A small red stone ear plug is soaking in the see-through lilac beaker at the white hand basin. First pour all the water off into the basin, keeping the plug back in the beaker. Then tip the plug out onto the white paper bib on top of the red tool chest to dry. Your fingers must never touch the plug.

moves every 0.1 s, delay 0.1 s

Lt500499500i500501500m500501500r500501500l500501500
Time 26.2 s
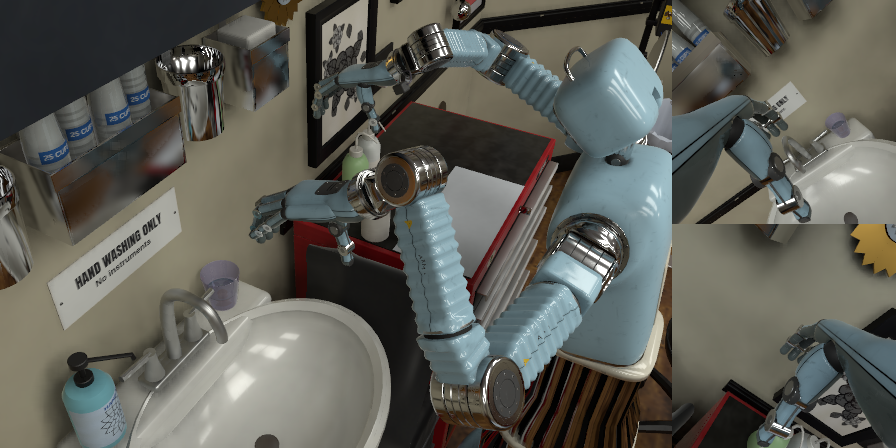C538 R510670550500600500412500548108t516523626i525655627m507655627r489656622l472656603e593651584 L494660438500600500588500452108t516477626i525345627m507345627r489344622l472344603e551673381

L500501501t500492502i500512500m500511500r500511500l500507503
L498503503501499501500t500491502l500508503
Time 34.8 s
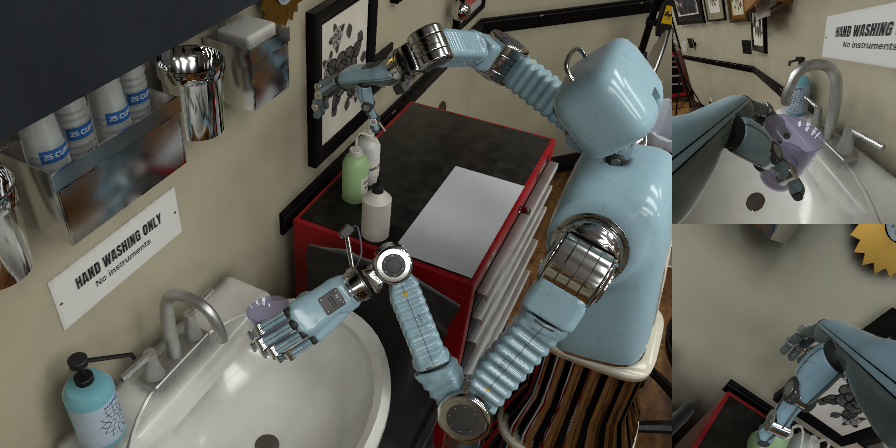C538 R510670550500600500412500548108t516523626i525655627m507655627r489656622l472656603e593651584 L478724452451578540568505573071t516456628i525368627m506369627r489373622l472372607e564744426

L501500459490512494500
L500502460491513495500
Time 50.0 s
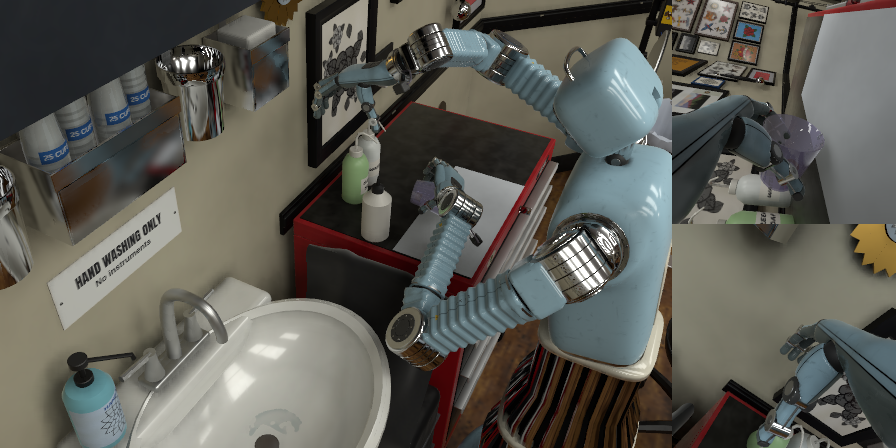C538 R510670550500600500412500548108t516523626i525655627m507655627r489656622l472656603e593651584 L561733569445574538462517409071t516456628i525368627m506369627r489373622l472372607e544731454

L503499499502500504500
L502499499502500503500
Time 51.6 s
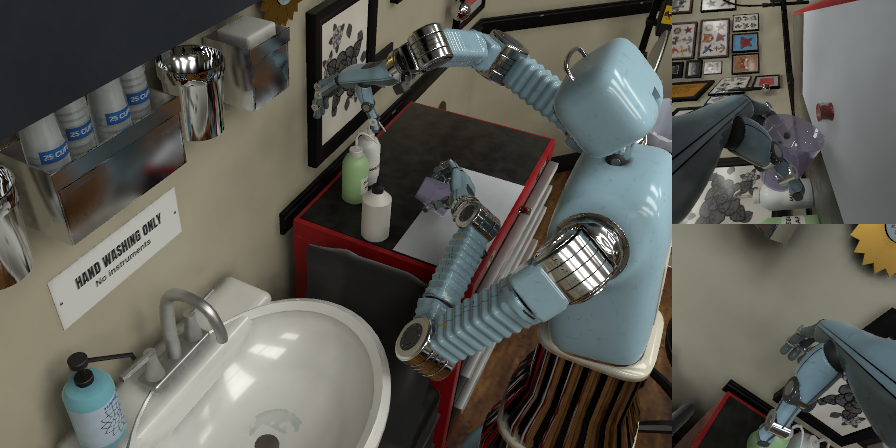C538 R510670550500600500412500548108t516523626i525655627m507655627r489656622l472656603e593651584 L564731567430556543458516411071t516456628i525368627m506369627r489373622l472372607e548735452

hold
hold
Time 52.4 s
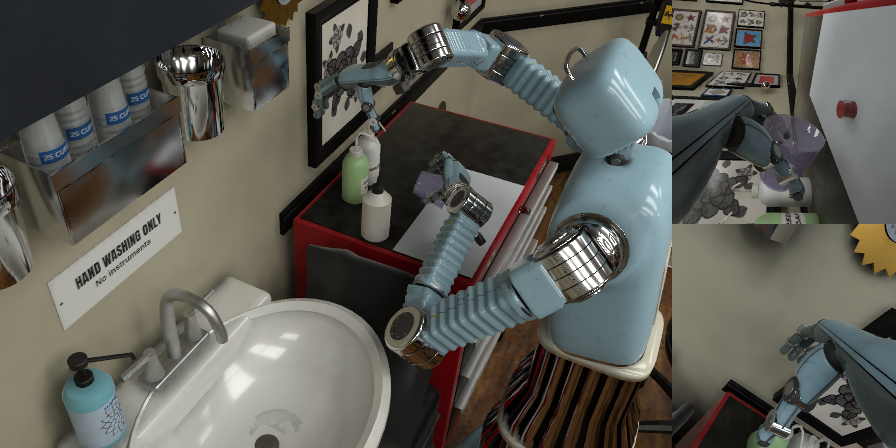C538 R510670550500600500412500548108t516523626i525655627m507655627r489656622l472656603e593651584 L562725566439568541459516410071t516456628i525368627m506369627r489373622l472372607e543730454

L497491470493504484500
L497495466492505484500
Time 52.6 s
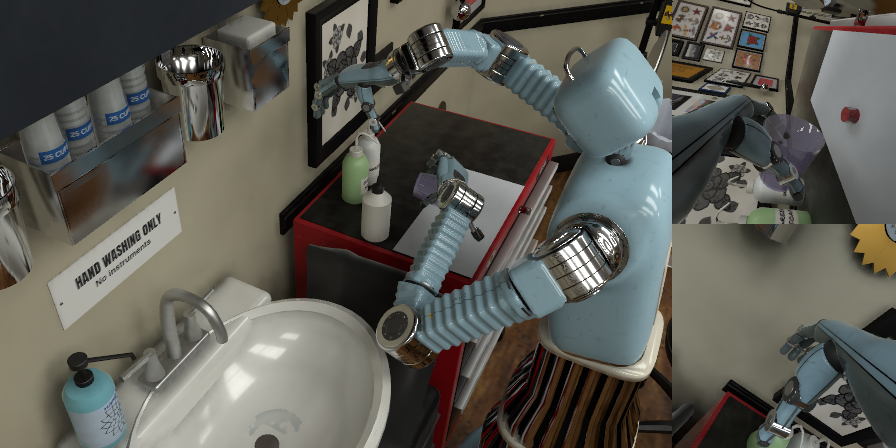C538 R510670550500600500412500548108t516523626i525655627m507655627r489656622l472656603e593651584 L562723561449577539458517411071t516456628i525368627m506369627r489373622l472372607e539726451

L496498464492504483500
L494498463492503483500
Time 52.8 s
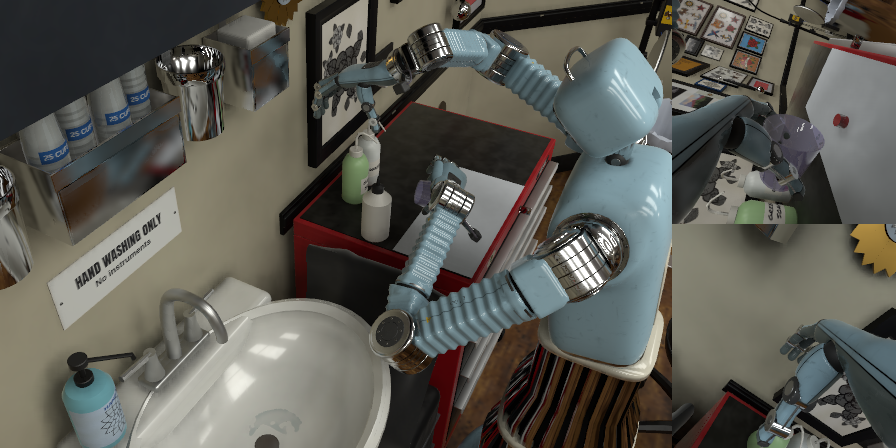C538 R510670550500600500412500548108t516523626i525655627m507655627r489656622l472656603e593651584 L561723553461585536456517412071t516456628i525368627m506369627r489373622l472372607e535722444

L491499463491501483500e495484462
L488499462491499483500e498485462
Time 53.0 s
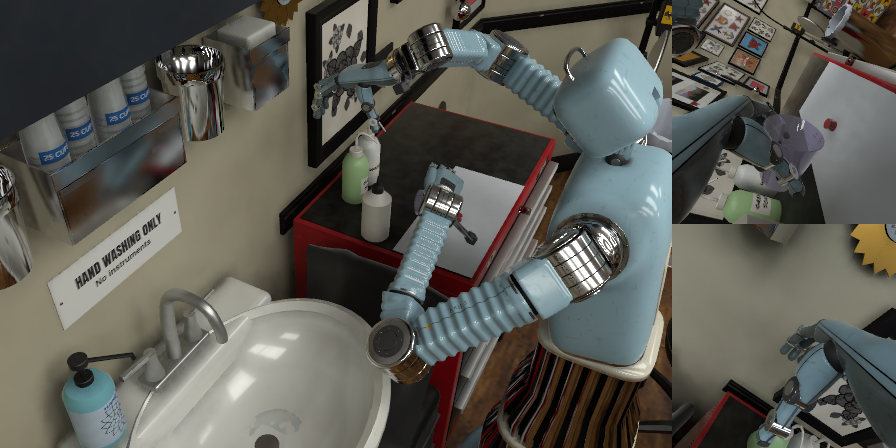C538 R510670550500600500412500548108t516523626i525655627m507655627r489656622l472656603e593651584 L560723544472591531457517411071t516456628i525368627m506369627r489373622l472372607e533718436

L484500461491497483500e501484458
L480501460492495484500e506483456
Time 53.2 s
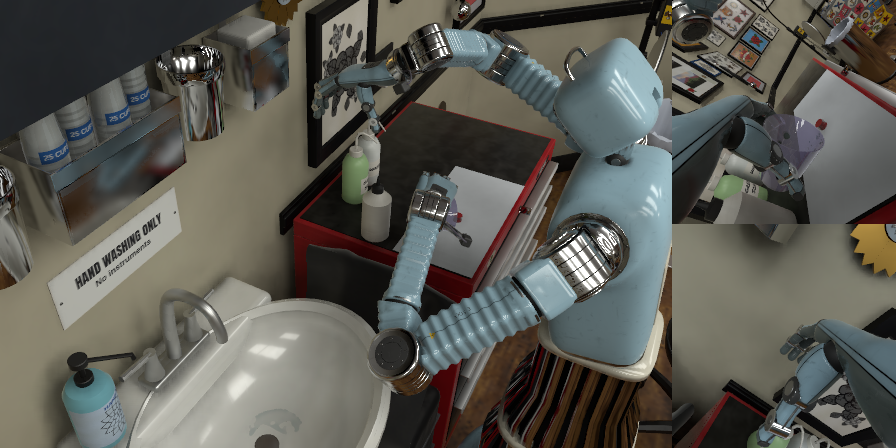C538 R510670550500600500412500548108t516523626i525655627m507655627r489656622l472656603e593651584 L558723535484596525460517410071t516456628i525368627m506369627r489373622l472372607e532715427

L475501458493492486500e511484453
L471502457494489487500
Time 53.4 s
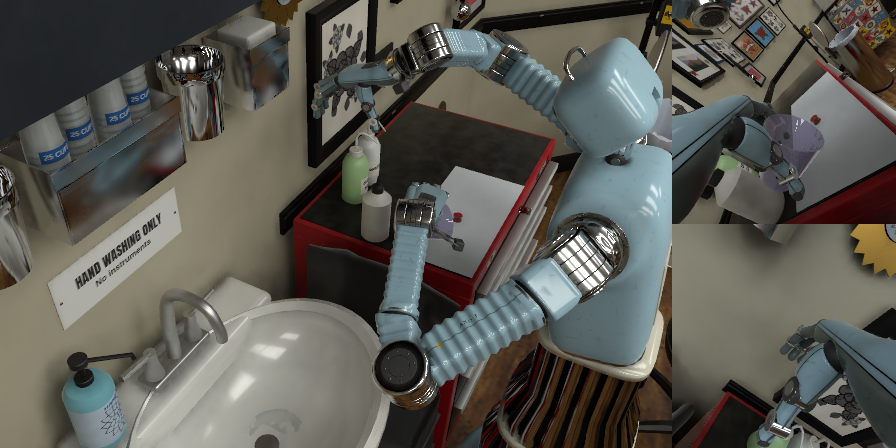C538 R510670550500600500412500548108t516523626i525655627m507655627r489656622l472656603e593651584 L554723526495598519466516407071t516456628i525368627m506369627r489373622l472372607e534711417

L467502459496486490500
L466502462497484493500
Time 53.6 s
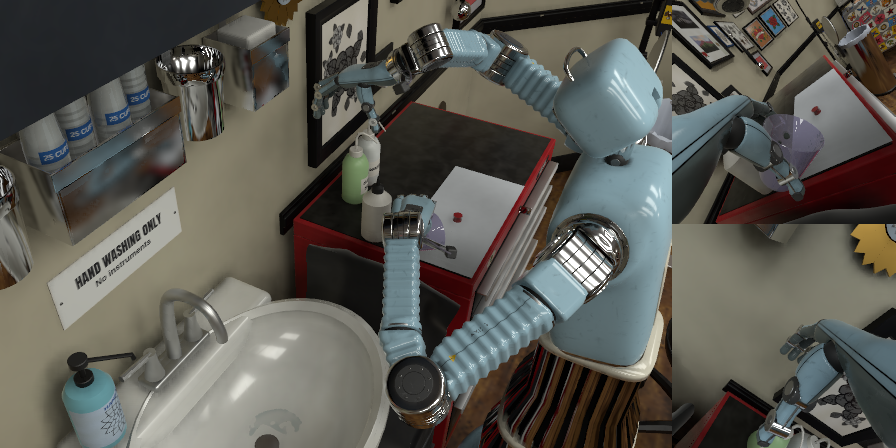C538 R510670550500600500412500548108t516523626i525655627m507655627r489656622l472656603e593651584 L547723517502599516476516404071t516456628i525368627m506369627r489373622l472372607e537708406

L466501466498483496500
L466501471498482498500
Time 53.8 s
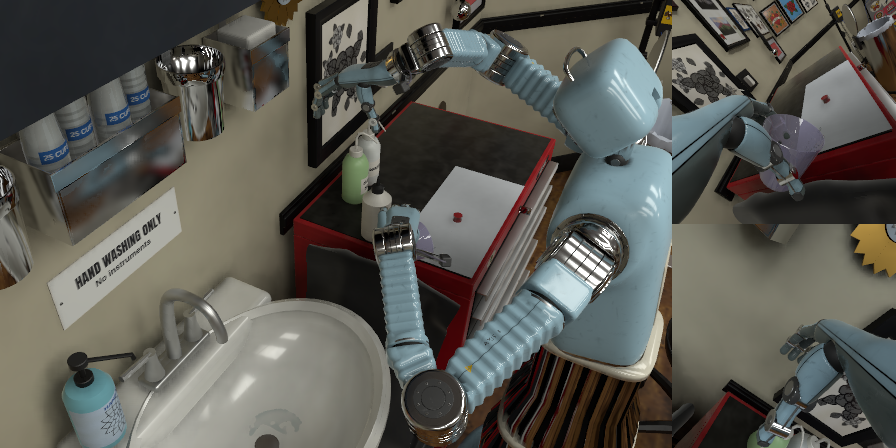C538 R510670550500600500412500548108t516523626i525655627m507655627r489656622l472656603e593651584 L540723509505599515489515402071t516456628i525368627m506369627r489373622l472372607e542704397

L467501475499481499500
L469501479499481499500
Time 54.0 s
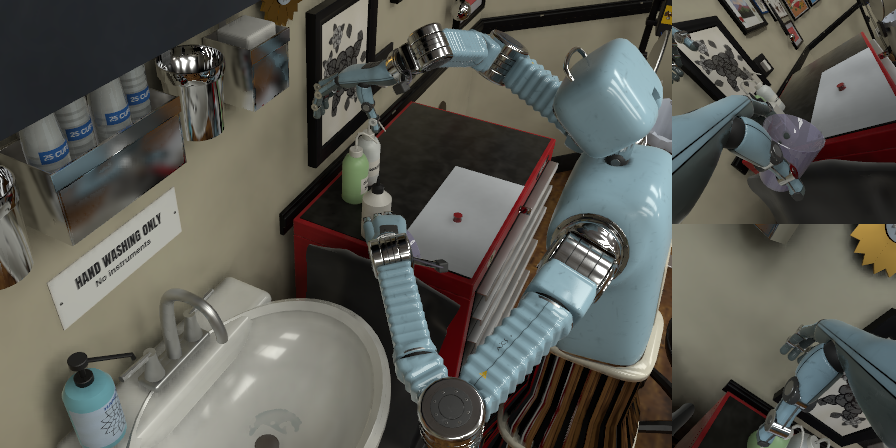C538 R510670550500600500412500548108t516523626i525655627m507655627r489656622l472656603e593651584 L533723503504599515503515401071t516456628i525368627m506369627r489373622l472372607e547700390

L470500483499481499500
L471499486500481498500
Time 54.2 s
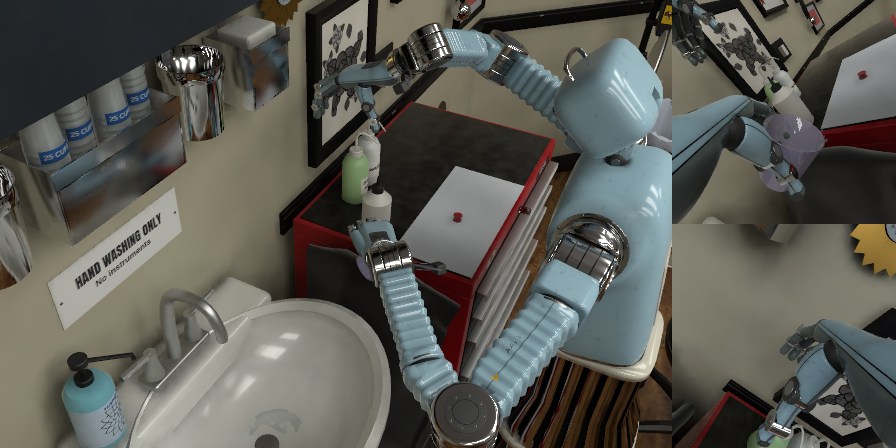C538 R510670550500600500412500548108t516523626i525655627m507655627r489656622l472656603e593651584 L526723498504599515517514402071t516456628i525368627m506369627r489373622l472372607e550698385

L472499488500481497500
L473499490500481497500
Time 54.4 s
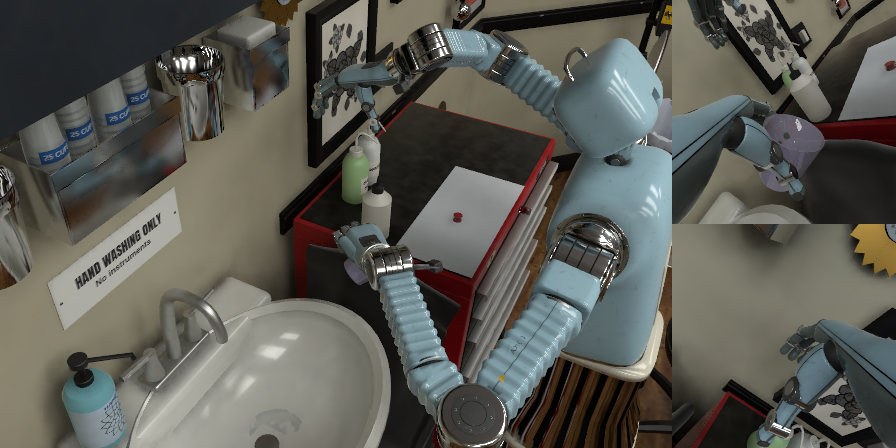C538 R510670550500600500412500548108t516523626i525655627m507655627r489656622l472656603e593651584 L520722496504599516531514406071t516456628i525368627m506369627r489373622l472372607e552696383

L475499492501481497500
L476499494502481497500
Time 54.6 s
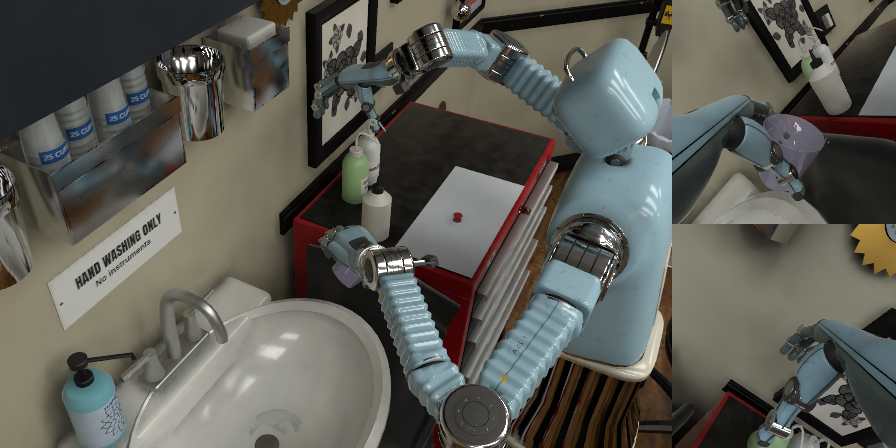C538 R510670550500600500412500548108t516523626i525655627m507655627r489656622l472656603e593651584 L514722494504598517544513411071t516456628i525368627m506369627r489373622l472372607e552695383

L477499495502481497500
L478499496502482497500
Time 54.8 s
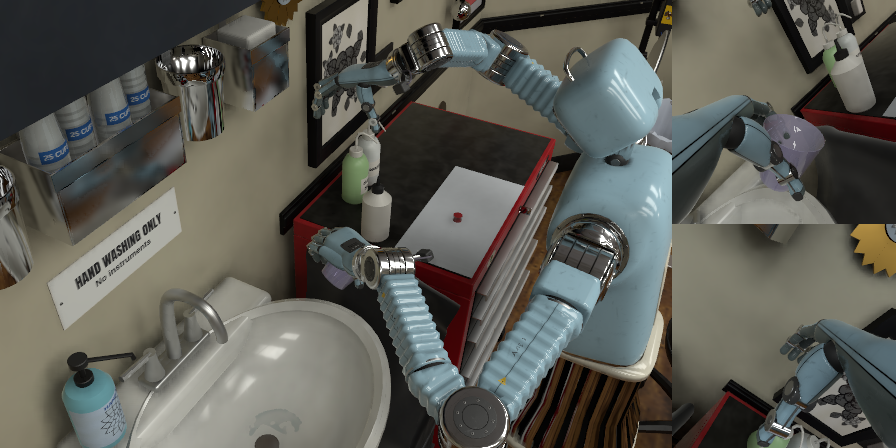C538 R510670550500600500412500548108t516523626i525655627m507655627r489656622l472656603e593651584 L509722493505598519557513419071t516456628i525368627m506369627r489373622l472372607e553697383

L479499498502482496500
L480498499503481496500
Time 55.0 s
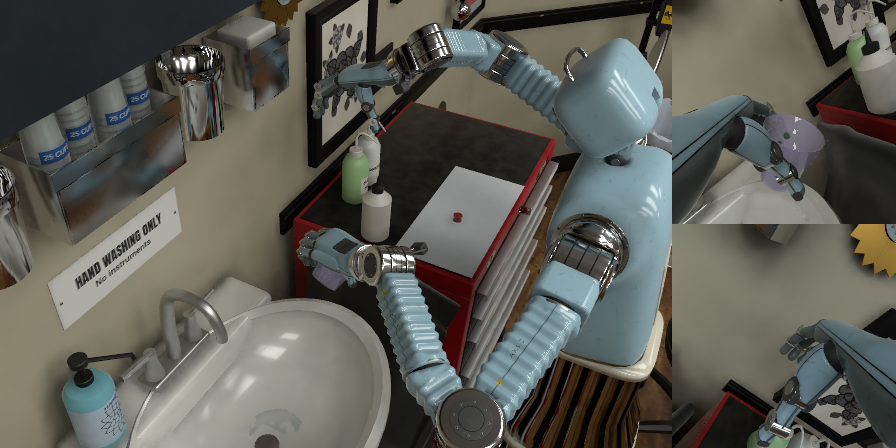C538 R510670550500600500412500548108t516523626i525655627m507655627r489656622l472656603e593651584 L504721492505598522568513428071t516456628i525368627m506369627r489373622l472372607e552699385

L481498500504482497500
L482499500504482497500
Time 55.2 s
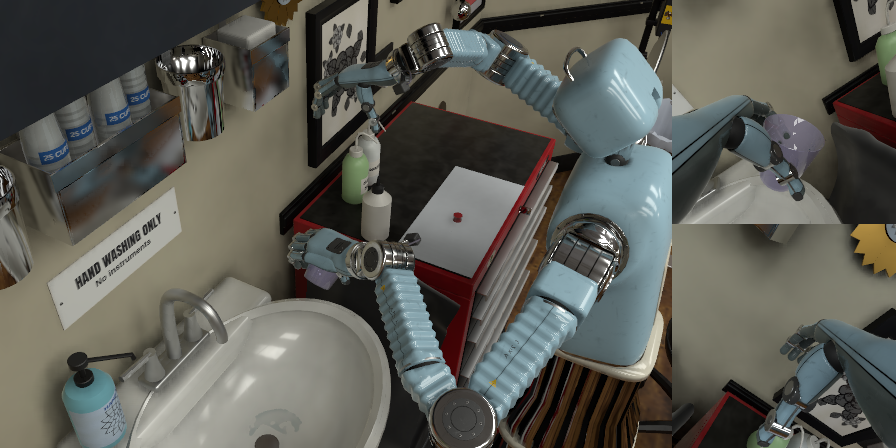C538 R510670550500600500412500548108t516523626i525655627m507655627r489656622l472656603e593651584 L500721492505597525578512438071t516456628i525368627m506369627r489373622l472372607e550702387

L482499501504482497500
L483498502505482497500
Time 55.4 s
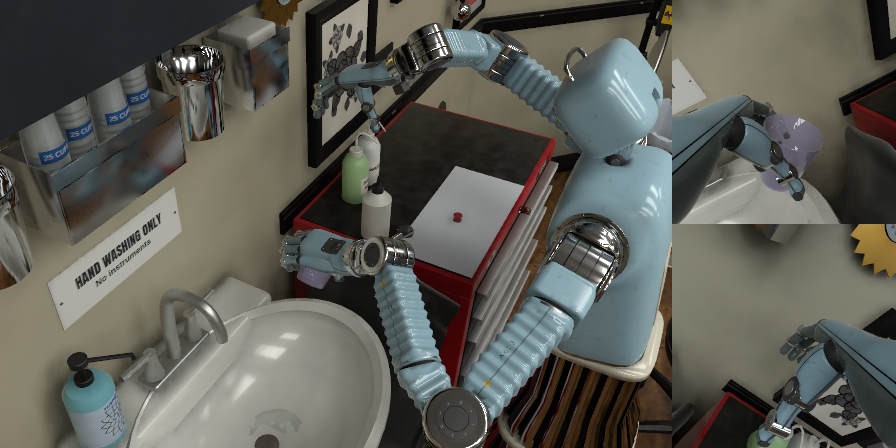C538 R510670550500600500412500548108t516523626i525655627m507655627r489656622l472656603e593651584 L496720492504596529586511450071t516456628i525368627m506369627r489373622l472372607e549706390

L484499502506482497500
L485499502506482497500
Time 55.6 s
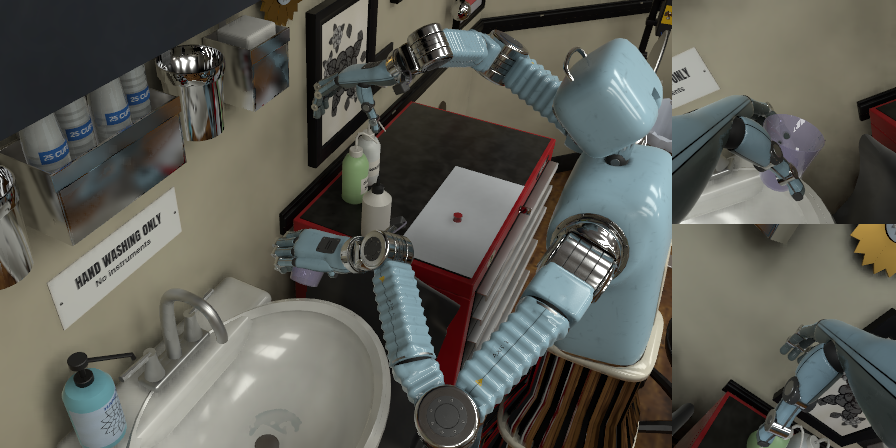C538 R510670550500600500412500548108t516523626i525655627m507655627r489656622l472656603e593651584 L492720493502594533592511463071t516456628i525368627m506369627r489373622l472372607e547709395

L486499503505483498500
L486499503506483499500
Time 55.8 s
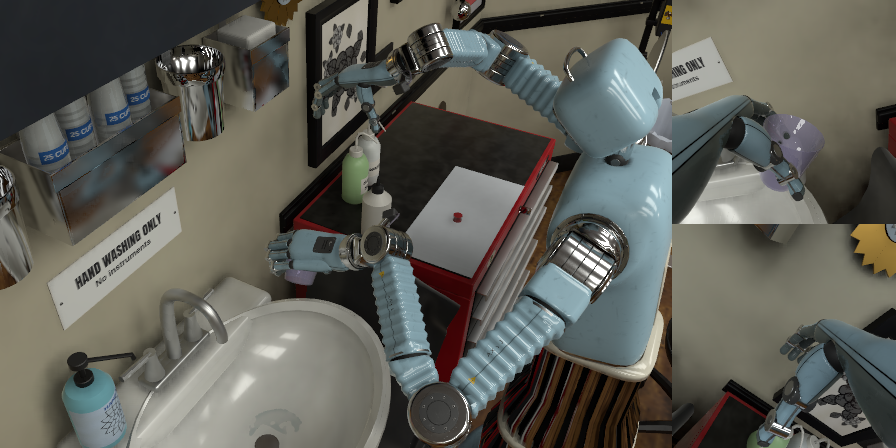C538 R510670550500600500412500548108t516523626i525655627m507655627r489656622l472656603e593651584 L489720494500593538597510476071t516456628i525368627m506369627r489373622l472372607e545713399

L487500503506483499500
L489500503506483499500
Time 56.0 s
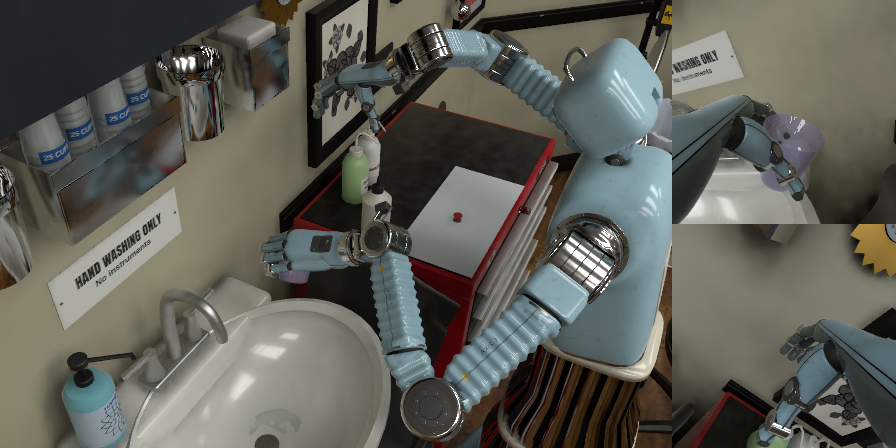C538 R510670550500600500412500548108t516523626i525655627m507655627r489656622l472656603e593651584 L485720495496591542599510490071t516456628i525368627m506369627r489373622l472372607e543716404

L489500503507483499500
L490501503507483499500
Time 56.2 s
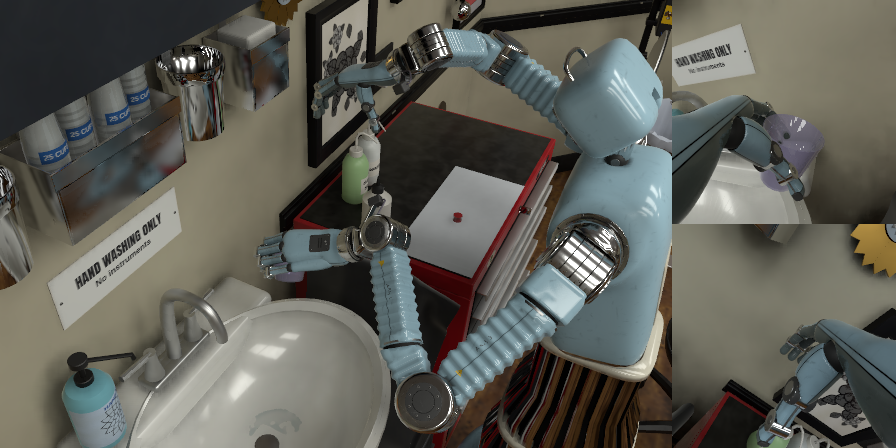C538 R510670550500600500412500548108t516523626i525655627m507655627r489656622l472656603e593651584 L483719495491588546600509503071t516456628i525368627m506369627r489373622l472372607e542719410

L490501503507483500500
L491501504507483501500
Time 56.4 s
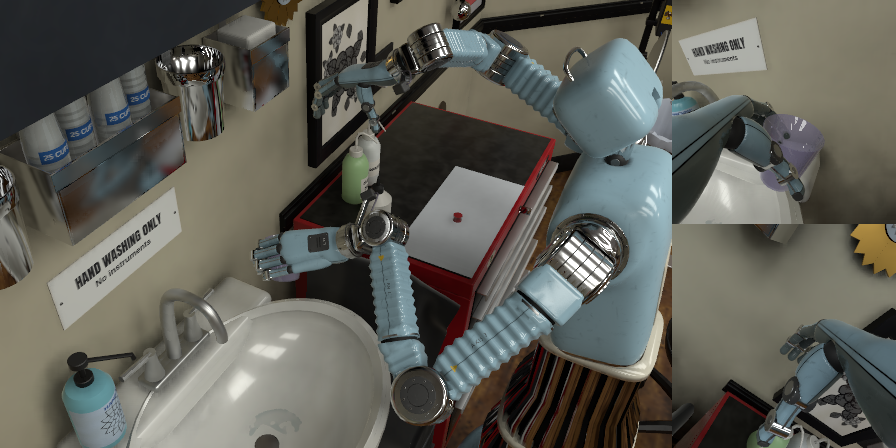C538 R510670550500600500412500548108t516523626i525655627m507655627r489656622l472656603e593651584 L480720496485586549598507517071t516456628i525368627m506369627r489373622l472372607e541722415

L492501503507483501500
L492502502507483502500
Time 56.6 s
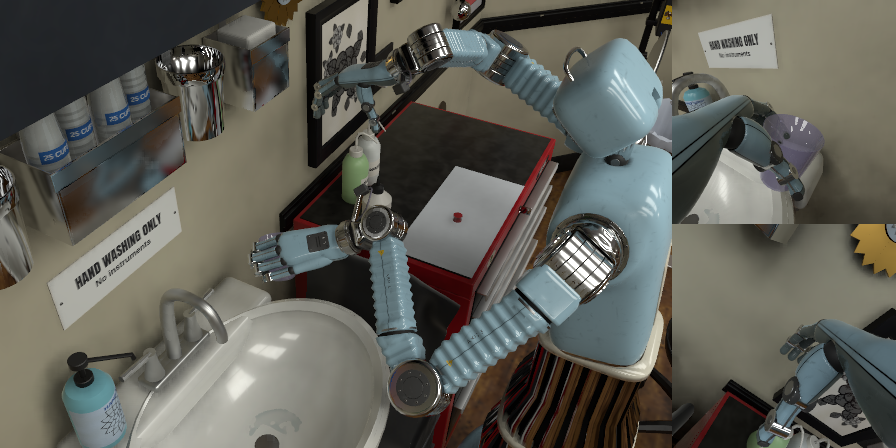C538 R510670550500600500412500548108t516523626i525655627m507655627r489656622l472656603e593651584 L478720497478583551595507530071t516456628i525368627m506369627r489373622l472372607e541724421

L492503502507483502500
L492503502507483502500
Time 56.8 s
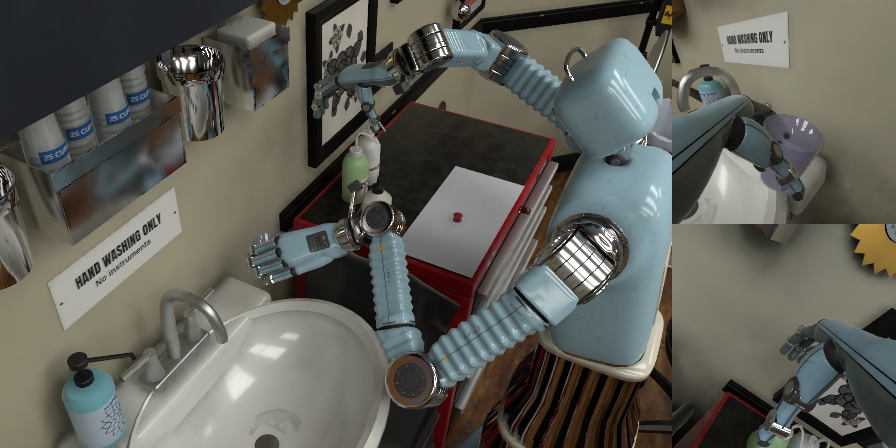C538 R510670550500600500412500548108t516523626i525655627m507655627r489656622l472656603e593651584 L475720497470579553590506543071t516456628i525368627m506369627r489373622l472372607e541726427

L493504501506483503500
L494504500506483504500e500503521
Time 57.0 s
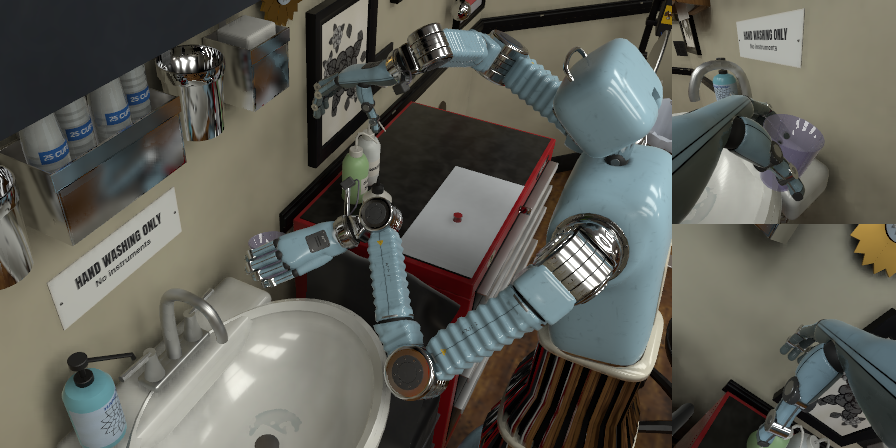C538 R510670550500600500412500548108t516523626i525655627m507655627r489656622l472656603e593651584 L473721498462576552584505555071t516456628i525368627m506369627r489373622l472372607e541728432

L494504500506483504500
L493504499506483504500
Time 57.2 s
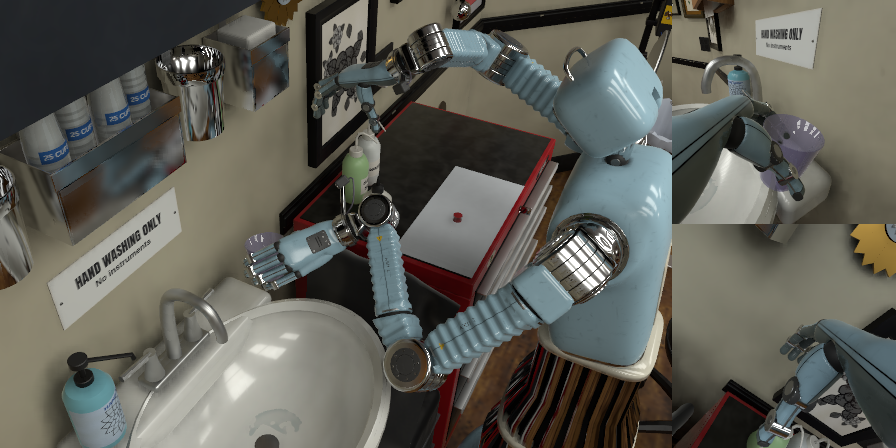C538 R510670550500600500412500548108t516523626i525655627m507655627r489656622l472656603e593651584 L471721498452572550575504566071t516456628i525368627m506369627r489373622l472372607e541729437

L494506499506483504500
L494506499505483505500e506505526
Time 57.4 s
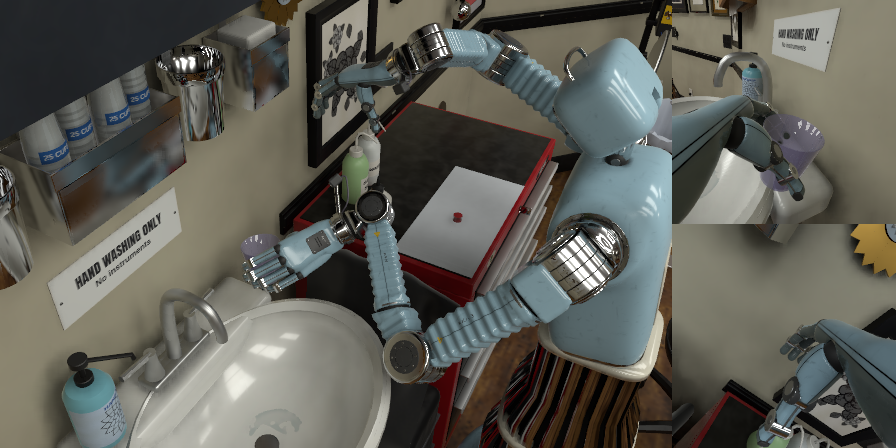C538 R510670550500600500412500548108t516523626i525655627m507655627r489656622l472656603e593651584 L469722497444569546566503575071t516456628i525368627m506369627r489373622l472372607e541730442

L495506498504482505500e511508531
L495506498504482505500e514509534
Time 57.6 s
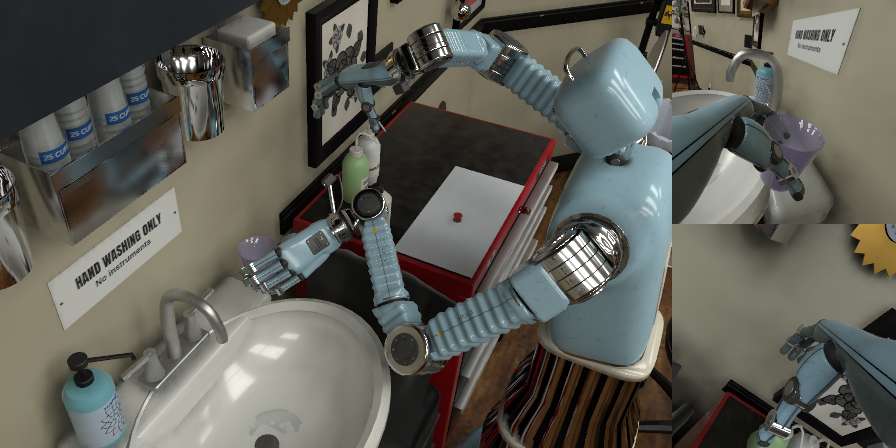C538 R510670550500600500412500548108t516523626i525655627m507655627r489656622l472656603e593651584 L467724497436565541555502583071t516456628i525368627m506369627r489373622l472372607e543731448

L494507497504483505500e515506534
L494507497503484505500e510501529
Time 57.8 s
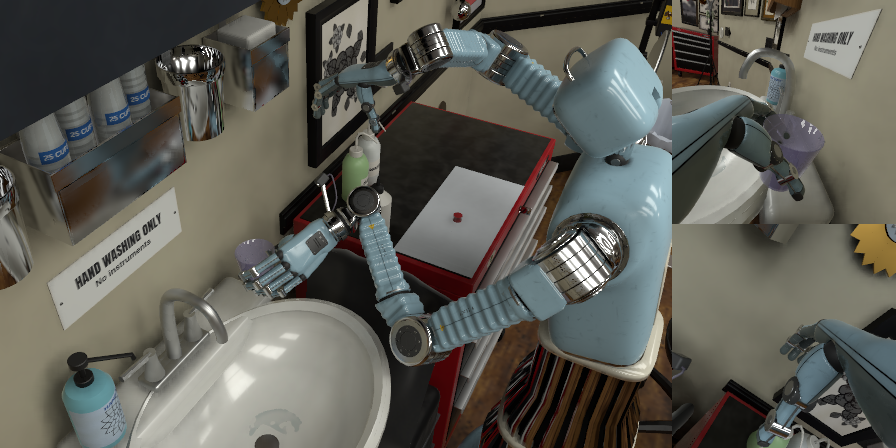C538 R510670550500600500412500548108t516523626i525655627m507655627r489656622l472656603e593651584 L466725496428561533543501590071t516456628i525368627m506369627r489373622l472372607e545732455

L497504498502490503500e504499516
hold
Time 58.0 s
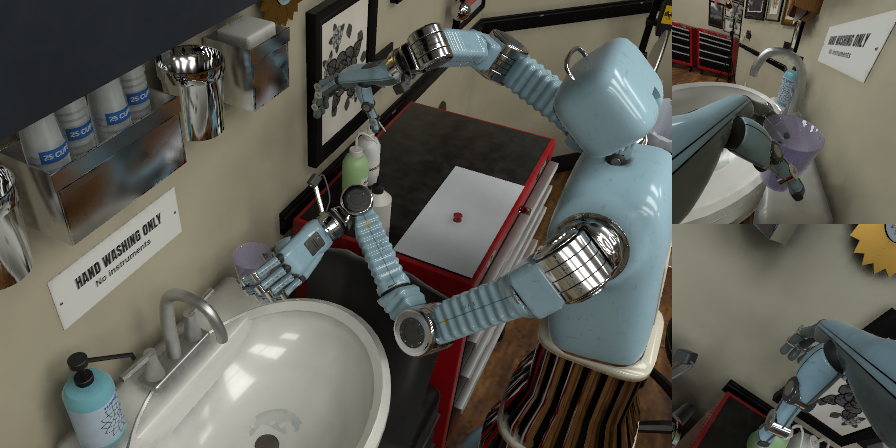C538 R510670550500600500412500548108t516523626i525655627m507655627r489656622l472656603e593651584 L464726495423558526533501594071t516456628i525368627m506369627r489373622l472372607e548733462

L500500499
hold
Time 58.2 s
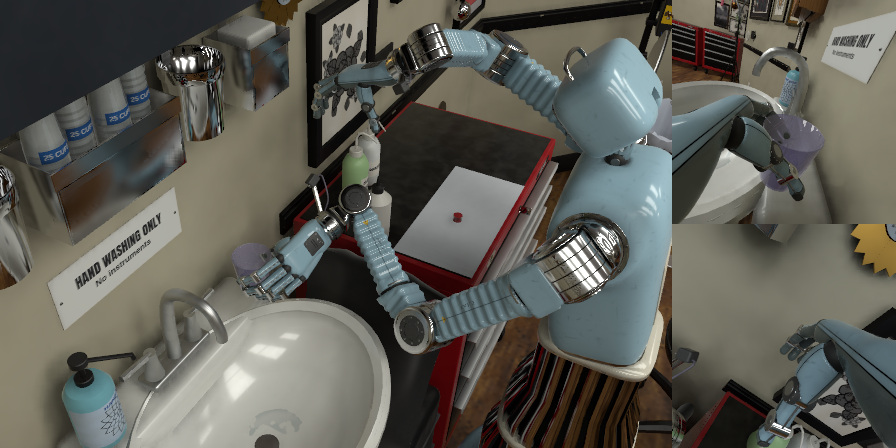C538 R510670550500600500412500548108t516523626i525655627m507655627r489656622l472656603e593651584 L464726495422558526532500595071t516456628i525368627m506369627r489373622l472372607e548733463

hold
hold
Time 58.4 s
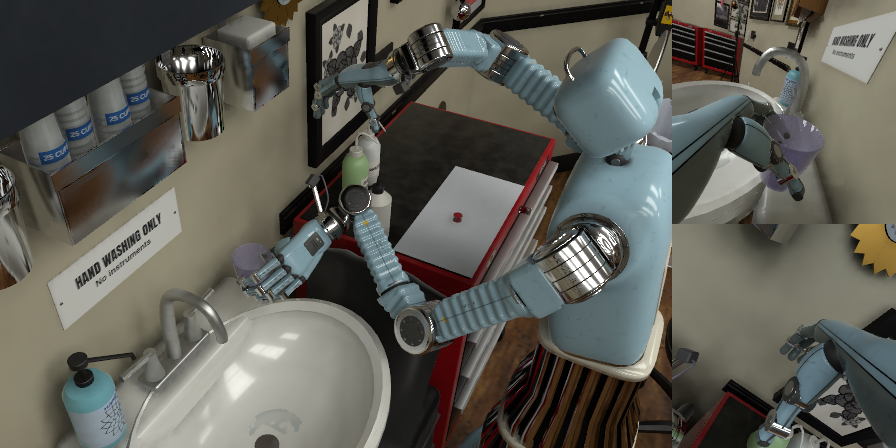C538 R510670550500600500412500548108t516523626i525655627m507655627r489656622l472656603e593651584 L464727495423558526532500595071t516456628i525368627m506369627r489373622l472372607e548733463

L493505499500496501500
L486511499501492502500
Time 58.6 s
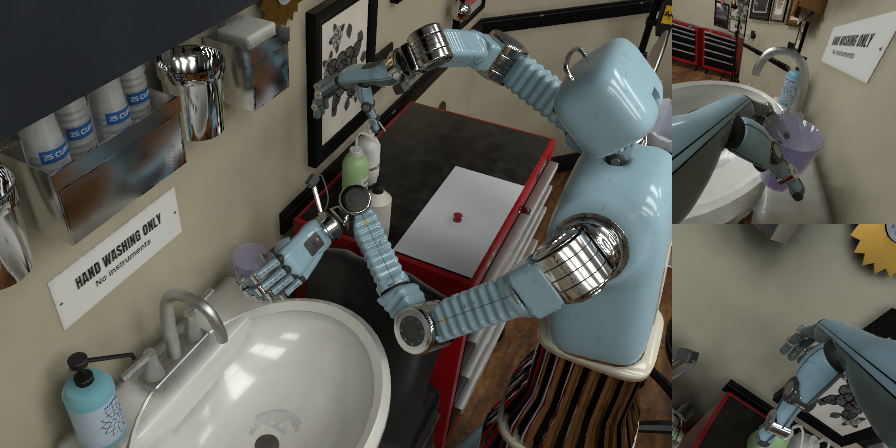C538 R510670550500600500412500548108t516523626i525655627m507655627r489656622l472656603e593651584 L464727495422558525531500595071t516456628i525368627m506369627r489373622l472372607e548733463

L480515501501494502500
L477515501
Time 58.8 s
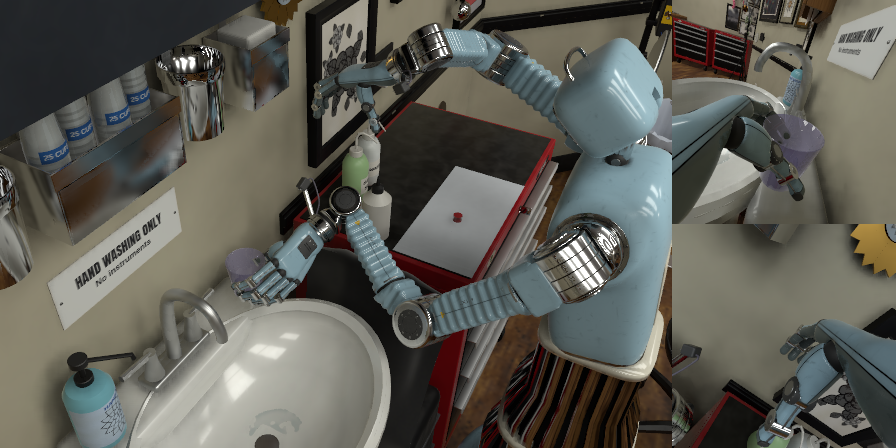C538 R510670550500600500412500548108t516523626i525655627m507655627r489656622l472656603e593651584 L460730495420556521525500597071t516456628i525368627m506369627r489373622l472372607e547731466

L478513500
L482512500
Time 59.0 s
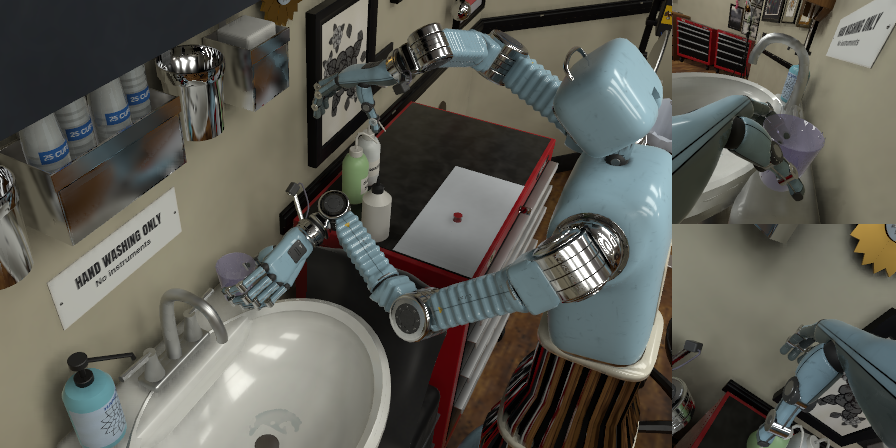C538 R510670550500600500412500548108t516523626i525655627m507655627r489656622l472656603e593651584 L454734495419556520524500597071t516456628i525368627m506369627r489373622l472372607e546729468

L487508501
L491505500
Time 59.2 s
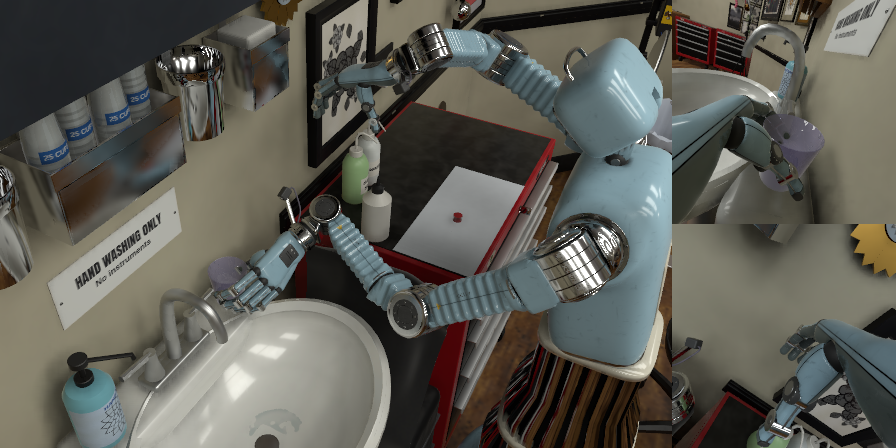C538 R510670550500600500412500548108t516523626i525655627m507655627r489656622l472656603e593651584 L451736495419556520524500597071t516456628i525368627m506369627r489373622l472372607e545727469

L494503500
hold
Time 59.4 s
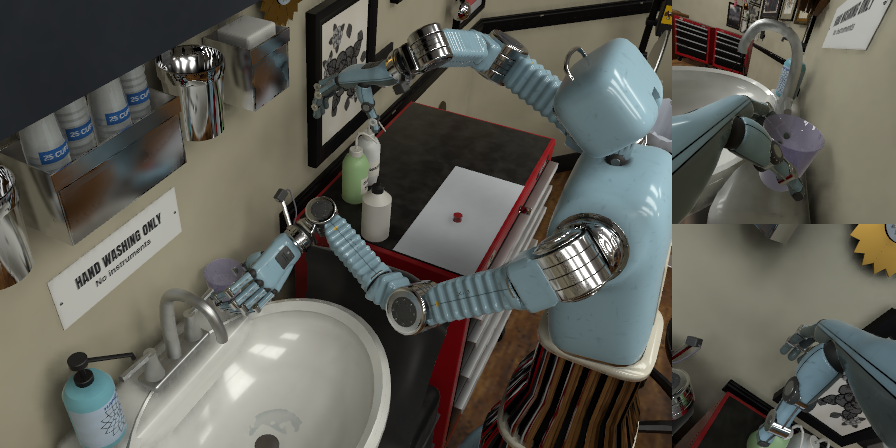C538 R510670550500600500412500548108t516523626i525655627m507655627r489656622l472656603e593651584 L449737495419556520524500597071t516456628i525368627m506369627r489373622l472372607e544726470

hold
hold
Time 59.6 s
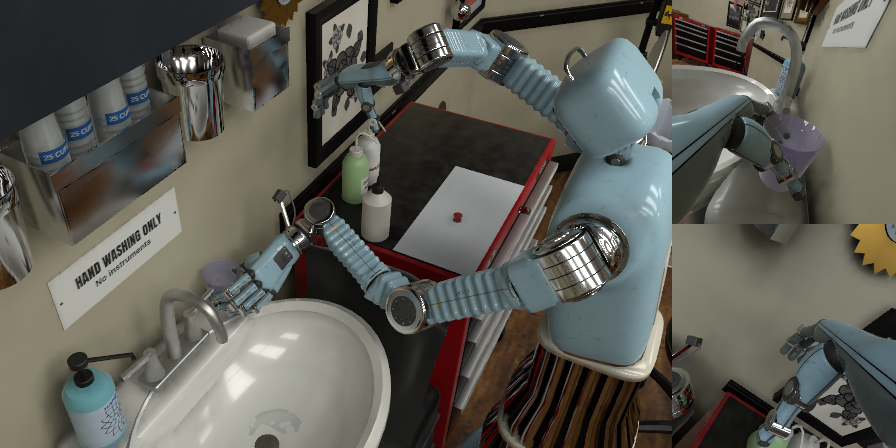C538 R510670550500600500412500548108t516523626i525655627m507655627r489656622l472656603e593651584 L448737495419556520524500597071t516456628i525368627m506369627r489373622l472372607e544726470

hold
Lt500496500i500504500m500503500r500501500
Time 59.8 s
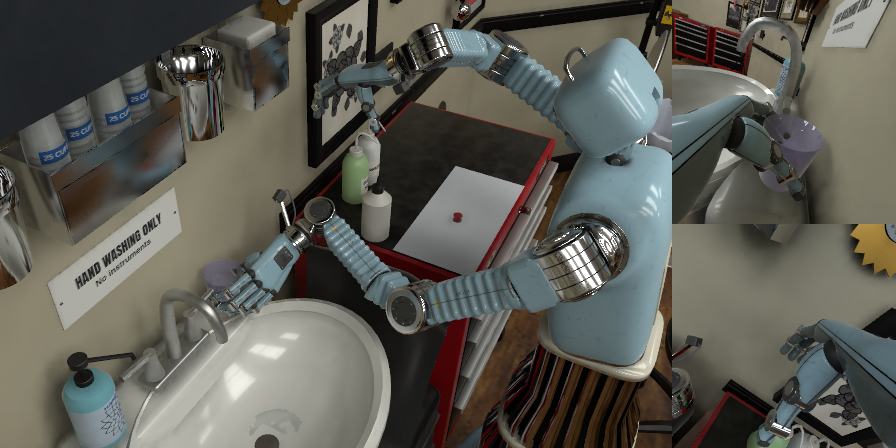C538 R510670550500600500412500548108t516523626i525655627m507655627r489656622l472656603e593651584 L448737495419556520524500597071t516456628i525368627m506369627r489373622l472372607e544726470

Lt499500500i500500501m500501500r500500501
Lt500502500i500498500m500498500r500498500l500498500
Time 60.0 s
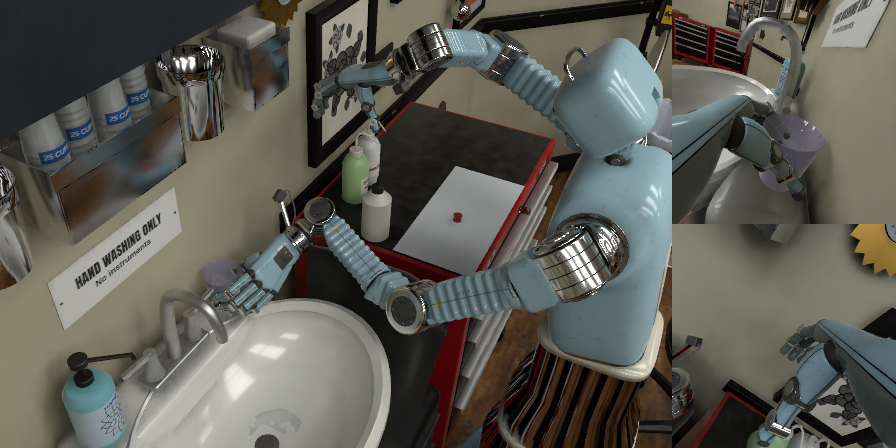C538 R510670550500600500412500548108t516523626i525655627m507655627r489656622l472656603e593651584 L448737495419556520524500597072t516457628i525368627m506369627r489373622l472372607e544726470

Lt500504500i500496500m500496500r500496500l500495500
Lt500509499i500489499m500488499r500485499l500484500
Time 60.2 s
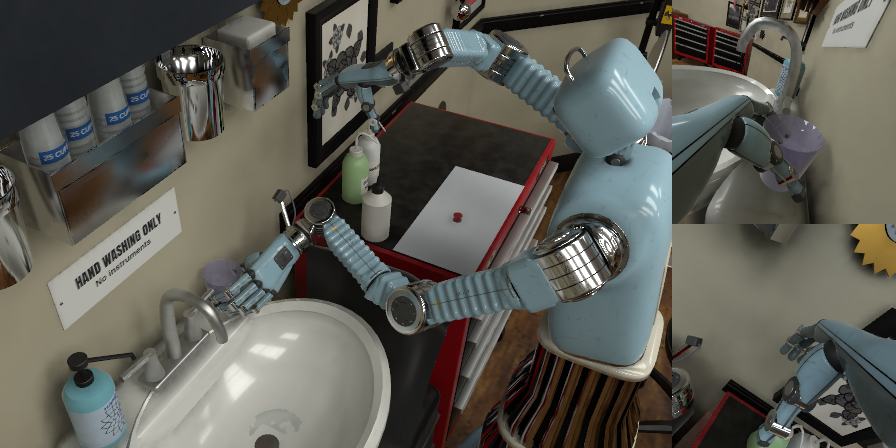C538 R510670550500600500412500548108t516523626i525655627m507655627r489656622l472656603e593651584 L448737495419556520524500597075t516458628i525366628m506367627r489372623l472371607e544726470

Lt501511499i500489499m500488499l500483500
Lt500506499i500493500m500492500r500488500
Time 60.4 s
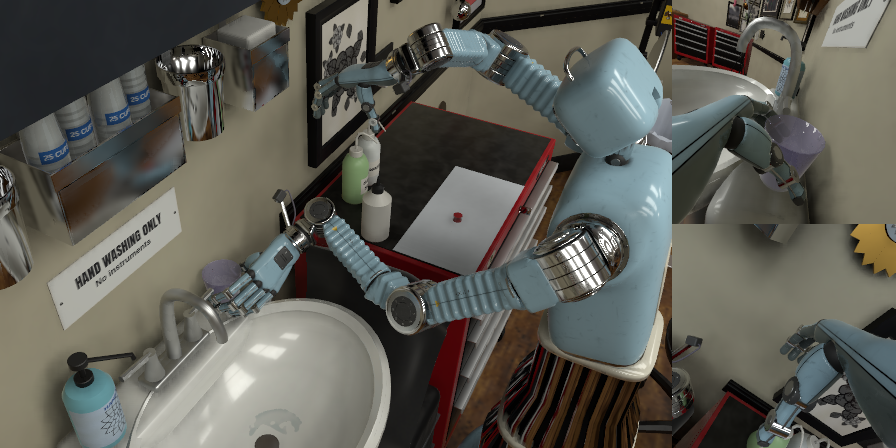C538 R510670550500600500412500548108t516523626i525655627m507655627r489656622l472656603e593651584 L448737495419556520524500597086t516463627i525360627m506361627r489364623l472360607e544726470

Lt500501499i500499500r500495500
hold
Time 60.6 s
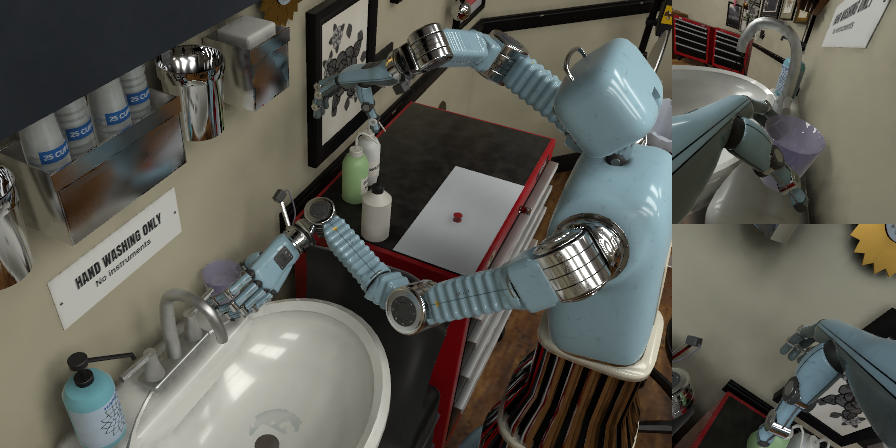C538 R510670550500600500412500548108t516523626i525655627m507655627r489656622l472656603e593651584 L448737495419556520524500597096t516468627i525355627m506355627r489357622l472353607e544726470

L503499499m500501500
L507499498
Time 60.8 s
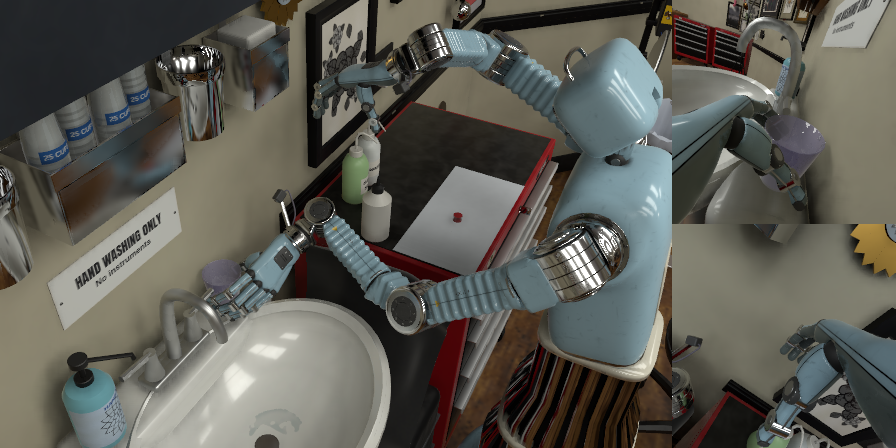C538 R510670550500600500412500548108t516523626i525655627m507655627r489656622l472656603e593651584 L449737495419556520524500597094t516466626i525356627m506356627r489356622l472353607e544726470

L513498496
L517496495
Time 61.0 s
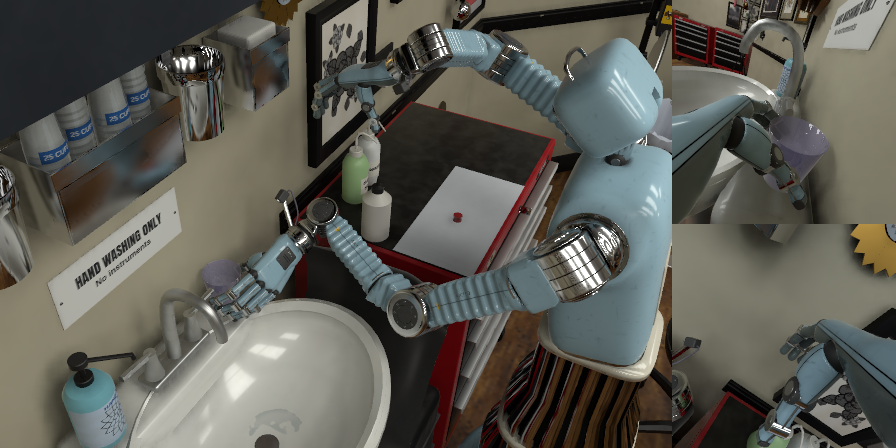C538 R510670550500600500412500548108t516523626i525655627m507655627r489656622l472656603e593651584 L451737494419556520524500597093t516465627i525356627m506356627r489356622l472353607e545727469

L520494494
L523489494500502500500
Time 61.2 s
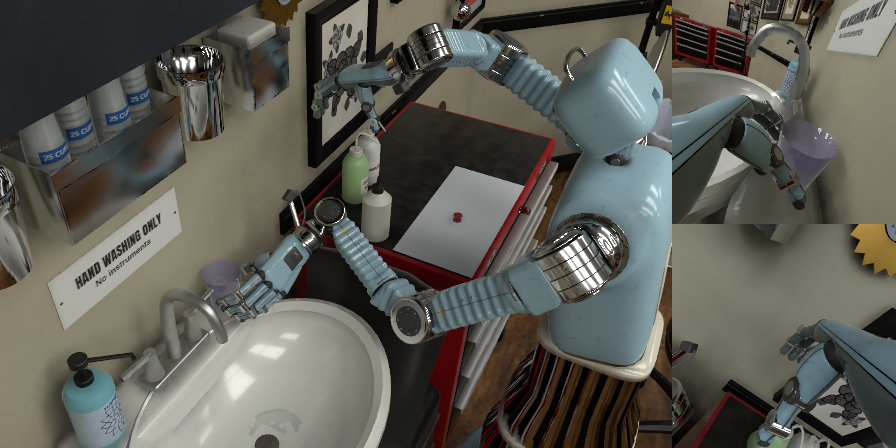C538 R510670550500600500412500548108t516523626i525655627m507655627r489656622l472656603e593651584 L455736493419556520525500597093t516465627i525356627m506356627r489356622l472353607e546730467

L525482494500505500500
L526477493500506500500e512514487
